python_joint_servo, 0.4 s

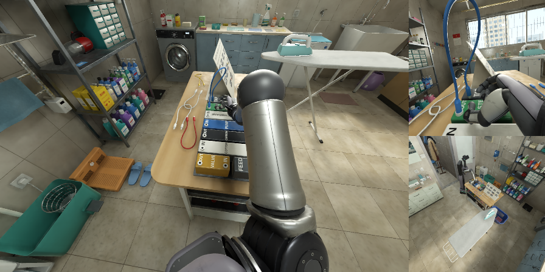R joints 130 18 -27 94 -32 51 88, 627 -384 870, 78 42 -46, 57 -78 25, 14, tips 14 21 91, 14 58 92, 5 37 62, -8 34 55. Torso joints 615. Base. Head -28 48. Camera 120 -39 1286, 59 -32 -74, -47 -88 0
arm.servo_j([2.269, 0.308, -0.479, 1.638, -0.558, 0.895, 1.537])
arm.gripper.move(0.014)
arm.move_thumb(0.014, 0.021, 0.091)
arm.move_index(0.014, 0.058, 0.092)
arm.move_middle(0.005, 0.037, 0.062)
arm.move_ring(-0.008, 0.034, 0.055)
torso.move(0.615)
base.move(0.000, 0.000, 0.000)
head.move(-0.494, 0.836)

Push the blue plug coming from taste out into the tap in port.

arm.servo_j([2.168, 0.401, -0.508, 1.239, -1.167, 0.757, 2.035])
arm.move_thumb(0.015, 0.020, 0.091)
head.move(-0.492, 0.836)
